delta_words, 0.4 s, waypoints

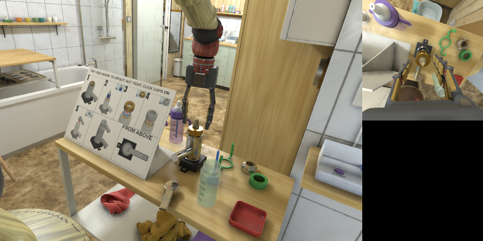R 77 325 692, 0 100 1, 97 0 -25, 63. Camera 503, 3 43 90, 100 -8 0

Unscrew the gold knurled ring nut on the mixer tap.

R down 25 cw 2
